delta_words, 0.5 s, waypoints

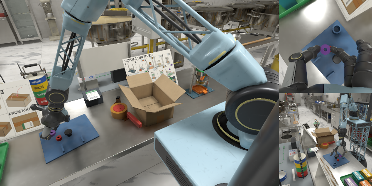R -455 580 529, -42 90 4, 10 0 99, 28, tips 0 -28 176, 30 103 173, 0 24 178, -30 103 172. Camera 1470, -1 56 83, 100 3 0

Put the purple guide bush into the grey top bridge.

R right 108 up 83 away 56 cw 15 close 16t500508498i500493503m500488496r500493503
